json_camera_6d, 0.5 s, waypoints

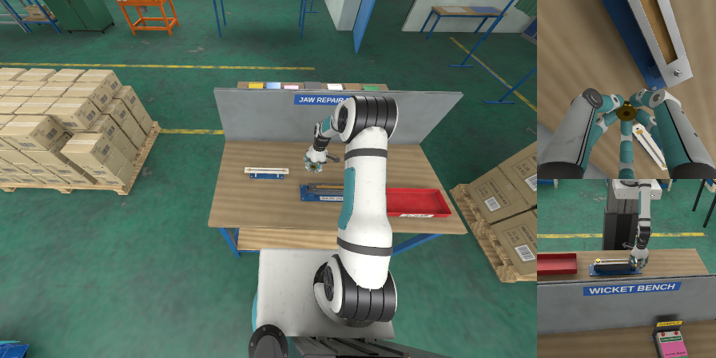R 238 -65 1033, 0 56 83, -100 5 -3, 23, tips 0 -20 146, 20 -7 146, 11 16 146, -11 16 146, -19 -6 146. Base. Camera 944, 0 -56 -83
{"arm": {"position": [0.238, -0.065, 1.033], "rotation": [0.061, 0.828, -0.557, -0.998, 0.051, -0.033], "gripper": 0.023, "thumb": [0.000, -0.020, 0.146], "index": [0.020, -0.007, 0.146], "middle": [0.011, 0.016, 0.146], "ring": [-0.011, 0.016, 0.146], "little": [-0.019, -0.006, 0.146]}, "base": [0.000, 0.000, 0.000]}

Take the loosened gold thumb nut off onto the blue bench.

{"arm": {"position": [0.239, -0.051, 1.100], "rotation": [-0.754, 0.545, -0.365, -0.657, -0.625, 0.422], "gripper": 0.008, "thumb": [0.000, -0.012, 0.142], "index": [0.006, -0.004, 0.139], "middle": [0.004, 0.008, 0.141], "ring": [-0.002, 0.008, 0.140], "little": [-0.005, -0.004, 0.139]}, "base": [0.000, 0.000, 0.000]}
